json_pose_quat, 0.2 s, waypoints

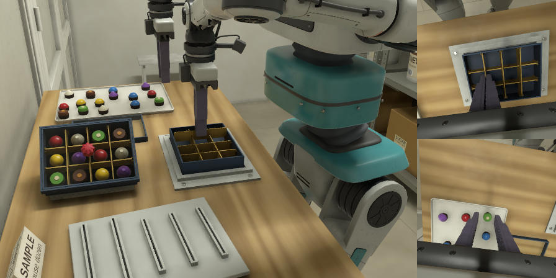R 323 -334 88, 0 0 -100, 14 99 0, 37. L 326 -38 49, 0 0 -100, 16 99 0, 1. Base. Camera 647 807 475, -33 -83 -45, -93 37 0
{"right": {"position": [0.323, -0.334, 0.088], "rotation": [0.001, -0.071, -0.997, 0.001], "gripper": 0.037}, "left": {"position": [0.326, -0.038, 0.049], "rotation": [0.002, 0.078, 0.997, 0.001], "gripper": 0.001}, "base": [0.000, 0.000, 0.000]}

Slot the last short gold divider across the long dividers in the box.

{"right": {"position": [0.323, -0.334, 0.087]}, "left": {"position": [0.326, -0.038, 0.035], "gripper": 0.000}}
